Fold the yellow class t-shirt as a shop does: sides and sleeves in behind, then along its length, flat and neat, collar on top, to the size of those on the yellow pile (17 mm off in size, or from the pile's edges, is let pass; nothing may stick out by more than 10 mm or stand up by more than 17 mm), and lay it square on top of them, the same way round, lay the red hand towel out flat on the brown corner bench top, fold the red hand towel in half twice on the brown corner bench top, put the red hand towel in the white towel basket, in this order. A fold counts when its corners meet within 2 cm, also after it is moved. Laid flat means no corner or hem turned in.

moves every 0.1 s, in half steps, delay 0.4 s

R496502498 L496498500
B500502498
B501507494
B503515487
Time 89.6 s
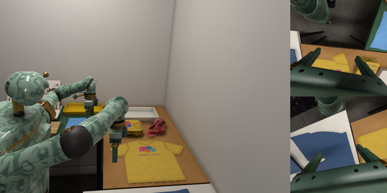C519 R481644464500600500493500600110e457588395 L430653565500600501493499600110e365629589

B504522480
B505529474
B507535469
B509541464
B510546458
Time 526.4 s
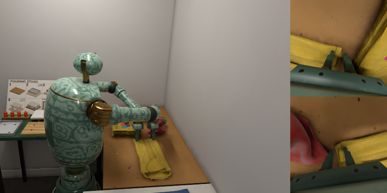C519 R529716624503599489525488404031e518638562 L500716619503599489475511596029e447635667

R501506498496500500500 L500508500497500501500
R501506498494500499497 L501506498496500500500
R502506496494500499500 L501504498494500499500
R502506496494500499496 L501504498492500498496
R503506495492500498500 L502504496492500498500
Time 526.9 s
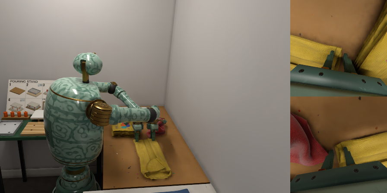C519 R529717624503599489525488404031e517639563 L500716620503599489475512596029e447636667

R502506492493500496495 L501504494492500498495
R502506492493500496500 L502504492492500498500
R502506492492500498496 L502504492494500499495
R503506490492500498500 L503504490
R504506488494500499495 L502502492498500499496
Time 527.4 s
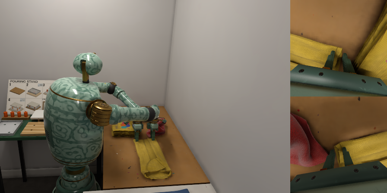C519 R529717624504599483525483405020e515639565 L500716619505599483475517595021e445637669

R504506488494500499500 L503502490
R503504490494500499496 L502502492498500499496
R503504490 L501502494
R503504490498500499497 L503500495500500500497
L501500494
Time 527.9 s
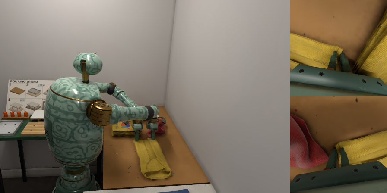C519 R529717623505598479525478406013e513638567 L500716618505598480475520595013e445638669

R501504494 L500504496
R501504494 L499502497
R501504494 L499502497
R501504494500500500490
R502504496 L499502497
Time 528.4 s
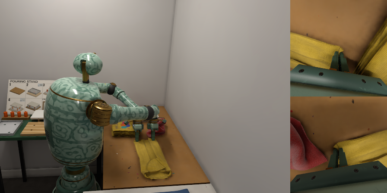C519 R530717621506597477525476406006e514638567 L501716617506598480475521595004e445638669

hold
hold
R501502498 L500498500
R501496498504500500500 L500494500
R500490500506500501500 L500486500502500501500
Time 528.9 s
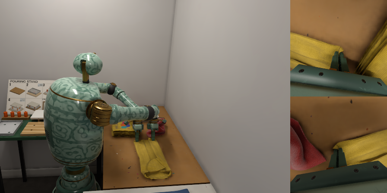C519 R530717620506597477525476406003e514638566 L501716616506598480475521595004e445638668

R500482500506500501500 L498480499504500502500
R500478500506500501500 L498478499504500502500
R498478499505500503500 L498478499504500502500
R498482499504500502500 L500482500
R500488500504500502500 L500488500
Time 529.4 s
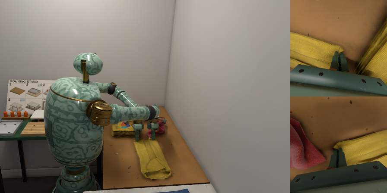C519 R530715620506598479525478406003e517636564 L501714616505598481475520595004e446636669

R500494500
hold
hold
hold
R498502499 L498502499
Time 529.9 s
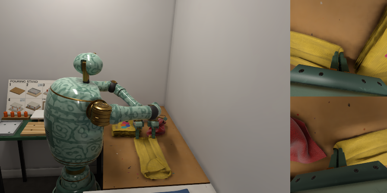C519 R530711620504598483525482405003e519634561 L501710616504598483475518595004e447633668

R498508499 L498506499
R500514500 L500512500
R500516500 L500516500
R500518500 L498518499
R498520499 L499516497
R498516499 L501512498
R500510500501500498510 L500508500
